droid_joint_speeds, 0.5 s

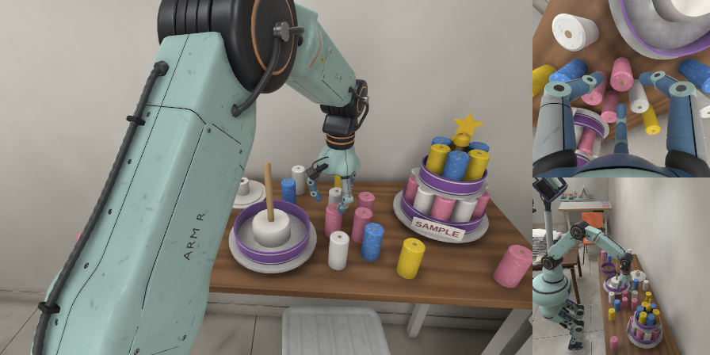R joints 27 30 84 5 58 -46, 485 -248 121, 0 0 -100, 95 30 0, 59, tips 0 -37 146, 32 19 146, -32 19 146. Torso joints 251. Base. Camera -82 -164 559, 83 12 -55, 10 -99 -7

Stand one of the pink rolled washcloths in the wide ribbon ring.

[-0.01, 0.08, 0.02, 0.00, -0.10, 0.00, 0.65, 0.000, 0.006, -0.001, -0.005, -0.003, 0.000, 0.006, -0.003, 0.000, 0.000, 0.000, 0.000, 0.000]
